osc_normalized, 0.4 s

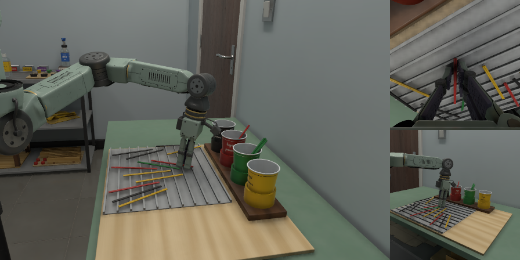R 694 97 37, -17 1 -99, -42 -90 7, 13. Base. Camera 539 -736 455, 20 92 -35, 98 -20 4

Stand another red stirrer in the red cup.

[-0.001, 0.001, -0.002, 0.000, 0.000, 0.000, 0.87, 0.000, 0.000, 0.000]
